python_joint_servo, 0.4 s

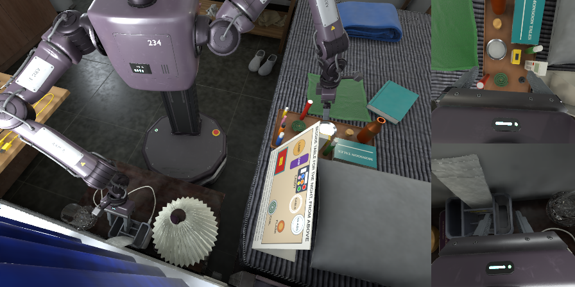R joints 78 28 -119 90 -45 -42 -18, 540 -147 79, 52 -13 -85, -25 -97 0, 54. L joints 30 142 -98 116 -18 6 -30, 66 655 253, 7 28 -96, 97 -26 0, 110. Torso joints 508. Base. Camera 697 243 973, -51 -4 -86, -5 100 -1
right.servo_j([1.357, 0.487, -2.073, 1.572, -0.793, -0.731, -0.321])
right.gripper.move(0.054)
left.servo_j([0.523, 2.486, -1.709, 2.026, -0.311, 0.109, -0.524])
left.gripper.move(0.110)
torso.move(0.508)
base.move(0.000, 0.000, 0.000)

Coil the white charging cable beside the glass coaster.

right.servo_j([1.440, 0.573, -2.042, 1.760, -0.918, -0.714, -0.319])
